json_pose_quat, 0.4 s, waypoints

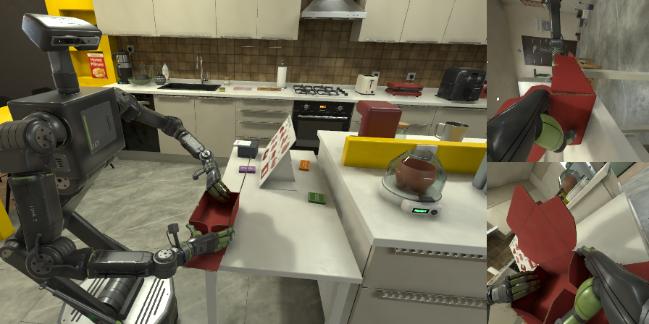R 476 -77 788, -6 99 -16, 100 5 -3, 96, tips 15 -29 112, 21 127 109, 4 126 112, -12 125 109, -28 118 91. L 502 118 773, 69 -31 -66, 22 95 -22, 6, tips 13 -32 124, 20 -52 125, 5 -53 125, -13 -54 122, -30 -56 110. Base. Camera 630 -803 1394, -5 90 -43, 100 7 2
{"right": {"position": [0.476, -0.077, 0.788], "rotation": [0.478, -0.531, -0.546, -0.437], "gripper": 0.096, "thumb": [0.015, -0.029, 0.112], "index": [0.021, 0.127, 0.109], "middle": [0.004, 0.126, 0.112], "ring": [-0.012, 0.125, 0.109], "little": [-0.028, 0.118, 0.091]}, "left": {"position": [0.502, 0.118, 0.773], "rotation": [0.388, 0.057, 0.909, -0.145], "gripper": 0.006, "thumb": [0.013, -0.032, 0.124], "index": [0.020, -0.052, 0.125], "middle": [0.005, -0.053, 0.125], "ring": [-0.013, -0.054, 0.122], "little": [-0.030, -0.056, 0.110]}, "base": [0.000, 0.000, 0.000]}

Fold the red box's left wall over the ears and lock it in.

{"right": {"position": [0.475, -0.077, 0.787], "rotation": [0.480, -0.533, -0.543, -0.436], "thumb": [0.015, -0.028, 0.113], "index": [0.021, 0.124, 0.111], "middle": [0.004, 0.124, 0.113], "little": [-0.028, 0.118, 0.092]}, "left": {"position": [0.501, 0.119, 0.751], "rotation": [0.384, 0.062, 0.913, -0.126], "gripper": 0.000, "thumb": [0.016, -0.042, 0.122], "index": [0.020, -0.048, 0.124], "middle": [0.005, -0.052, 0.124], "ring": [-0.012, -0.051, 0.121], "little": [-0.027, -0.054, 0.109]}}
